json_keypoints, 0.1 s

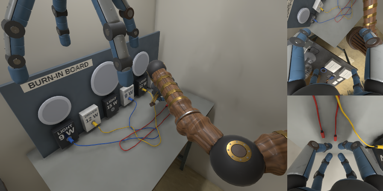R 760 -196 73, 10 -54 -84, 81 -45 38, 34, tips 0 -27 179, 27 0 179, 0 27 179, -26 0 179. L 618 279 501, 0 0 -100, 0 -100 0, 195, tips 0 110 179, 110 0 179, 0 -110 179, -110 0 179. Camera 347 397 616, 57 -55 -60, -68 -73 2
{"right": {"points": [747.5, -131.5, 173.7, 737.6, -183.9, 62.9, 781.4, -208.0, 83.5], "thumb": [0.0, -26.6, 178.9], "index": [26.7, -0.3, 178.5], "middle": [0.2, 27.1, 178.9], "ring": [-26.5, 0.0, 178.6]}, "left": {"points": [618.6, 279.5, 620.9, 618.4, 171.6, 501.0, 618.2, 387.0, 500.7], "thumb": [0.0, 109.8, 178.8], "index": [109.8, 0.0, 178.8], "middle": [0.0, -109.9, 178.8], "ring": [-109.8, 0.0, 178.8]}}

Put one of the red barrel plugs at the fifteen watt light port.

{"right": {"points": [744.4, -121.5, 148.7, 737.3, -187.7, 45.2, 780.6, -208.8, 69.9], "thumb": [0.0, -27.0, 178.8], "index": [26.6, -0.3, 178.6], "middle": [0.2, 27.1, 178.8], "ring": [-26.6, 0.0, 178.7]}, "left": {"points": [618.6, 279.7, 620.6, 618.6, 171.8, 500.8, 618.2, 387.2, 500.5]}}
